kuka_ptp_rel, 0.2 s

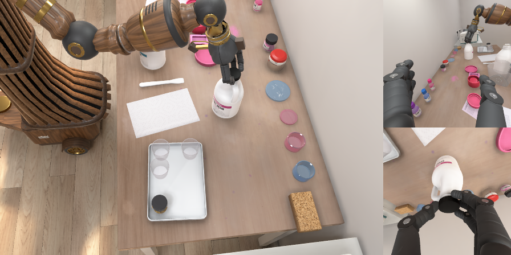R joints 38 21 76 14 -93 -80, 705 -428 953, 35 -11 -93, 28 96 0, 36, tips 0 -24 144, 23 16 145, 0 30 147, -23 22 146. L joints 37 18 58 96 -80 -9, 717 190 1019, 34 -93 -12, -92 -30 -27, 126, tips 0 76 145, 23 -74 147, 0 -74 147, -23 -74 147. Torso joints 786. Camera 494 -965 1677, 9 46 -89, 99 -12 4

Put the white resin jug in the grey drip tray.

R: PTP_REL {A1 0.62, A2 0.21, A3 1.14, A4 0.15, A5 -1.67, A6 0.15}
R: GRIP(21.1)
R: SET_thumb({thumb_x 0.0, thumb_y 2.9, thumb_z -0.1})
R: SET_index({index_x 0.0, index_y -1.8, index_z 0.3})
R: SET_middle({middle_x 0.0, middle_y -3.8, middle_z -0.9})
R: SET_ring({ring_x 0.0, ring_y -3.6, ring_z -0.6})
L: PTP_REL {A1 -0.18, A2 0.09, A3 0.33, A4 0.12, A5 0.02, A6 0.11}
